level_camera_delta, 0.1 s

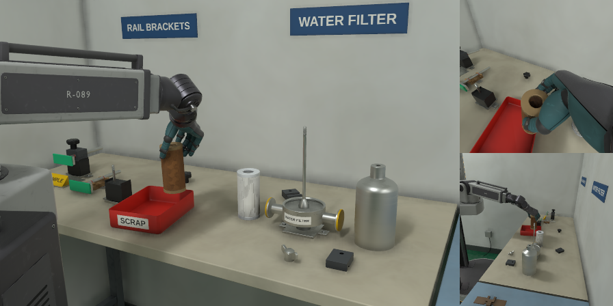R -161 302 1176, -45 87 22, 43 0 90, 54, tips 15 12 123, 21 80 123, 4 81 123, -13 75 119, -28 75 108. Camera 1286, -1 26 97, 100 3 0

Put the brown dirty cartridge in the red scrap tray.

R465532511501493500485t499510498i500493500m500492499r500498500l500500500
